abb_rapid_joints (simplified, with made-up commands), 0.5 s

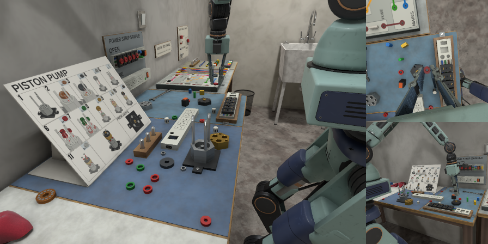R joints 23 42 -21 104 20 31 20, 417 -344 109, 4 -11 -99, -97 -25 -1, 20. Torso joints 362. Base. Camera 158 589 368, 37 -82 -44, -92 -40 -3
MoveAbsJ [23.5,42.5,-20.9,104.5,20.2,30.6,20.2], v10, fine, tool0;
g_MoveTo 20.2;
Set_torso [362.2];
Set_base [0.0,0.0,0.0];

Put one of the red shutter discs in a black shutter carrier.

MoveAbsJ [28.3,41.1,-19.3,115.9,23.6,21.3,18.4], v200, fine, tool0;
g_MoveTo 12.5;
Set_base [0.0,0.1,0.0];
